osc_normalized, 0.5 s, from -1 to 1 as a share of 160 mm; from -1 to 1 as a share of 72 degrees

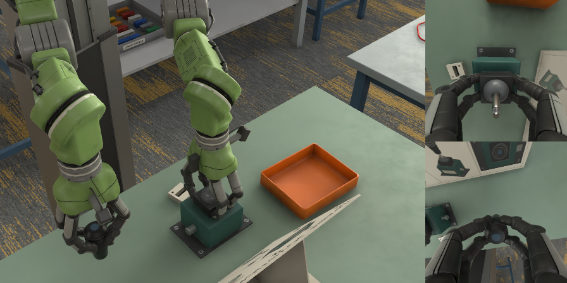R 394 -405 161, 0 0 -100, -40 -91 0, 12, tips 19 -13 145, 18 15 145, -18 14 145, -18 -13 145. L 460 -173 84, 0 0 -100, 97 -26 0, 47, tips 18 31 146, 18 -32 146, -18 -32 146, -18 32 146. Base. Camera 854 -740 827, -43 62 -65, 82 57 0

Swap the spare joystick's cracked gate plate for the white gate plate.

[0.000, 0.000, 0.000, 0.000, 0.000, 0.000, 1.00, -0.009, 0.004, 0.000, 0.000, 0.000, 0.000, 0.000, 0.000, 0.000, 0.000, 0.000, 0.000, -0.008, 0.016, 0.341, 0.000, 0.000, 0.000, 0.49, 0.000, -0.009, -0.007, 0.000, 0.014, -0.011, 0.000, 0.014, -0.011, 0.000, -0.011, -0.006, 0.000, 0.000, 0.000]
